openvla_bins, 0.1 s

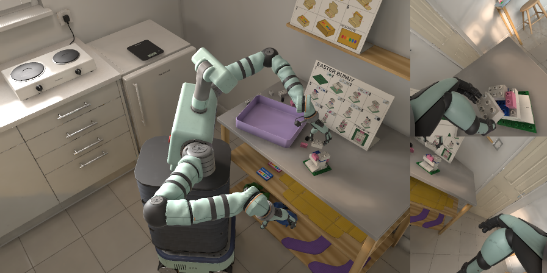R 248 307 1226, 5 72 70, 100 -9 2, 81, tips 13 -10 103, 18 89 104, 3 90 105. L 515 20 1614, 4 72 69, -90 -27 34, 43, tips 13 -11 105, 18 -67 106, 3 -67 105. Base. Camera 1298, -5 -72 -70

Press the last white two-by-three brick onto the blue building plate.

128 128 128 128 128 128 255 128 128 128 128 128 128 128 128 128 129 129 128 126 107 107 90 128 128 128 128 128 128 128 128 128 128 128 128
